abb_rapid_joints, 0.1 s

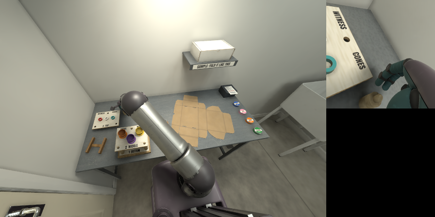R joints -39 63 -16 67 46 18 -39, 645 373 55, 0 0 -100, 82 57 0, 45, tips 15 17 124, 24 77 125, 6 77 125, -10 40 66, -21 39 59. Torso joints 727. Base. Camera 18 143 787, 62 -11 -78, -17 -98 0
MoveAbsJ [-39.0,63.1,-15.5,67.3,46.2,17.8,-38.7], vmax, fine, tool0;
g_MoveTo 44.9;
Set_thumb [15.0,17.1,124.1];
Set_index [23.8,76.8,125.3];
Set_middle [6.2,77.3,124.9];
Set_ring [-9.9,40.0,65.7];
Set_little [-21.4,38.9,59.1];
Set_torso [726.8];
Set_base [0.0,0.0,0.0];

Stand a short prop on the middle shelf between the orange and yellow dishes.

MoveAbsJ [-37.7,64.4,-12.9,67.4,46.6,15.2,-40.6], vmax, fine, tool0;
g_MoveTo 28.8;
Set_thumb [16.0,31.1,122.1];
Set_index [22.8,68.8,124.3];
Set_middle [6.2,70.3,123.9];
Set_ring [-9.9,40.0,64.7];
Set_little [-21.4,38.9,58.1];
Set_base [0.0,0.1,0.0];
